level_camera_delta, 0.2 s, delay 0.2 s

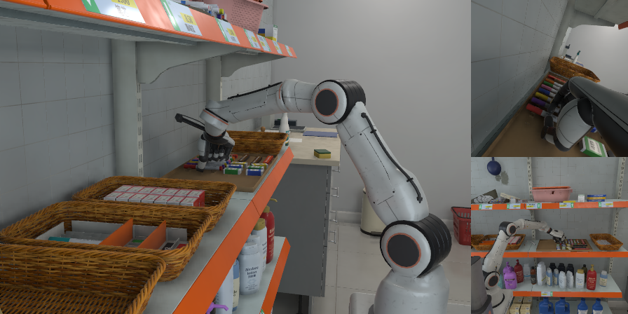R -110 349 1570, -25 93 26, 21 -21 96, 0, tips 24 52 155, 26 81 157, 9 62 95, -14 58 85, -30 58 77. Base. Camera 357, 0 19 98, 100 -1 0

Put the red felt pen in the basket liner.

R492469460497499499501t501505498i501495498m500502495r499501494l500502496
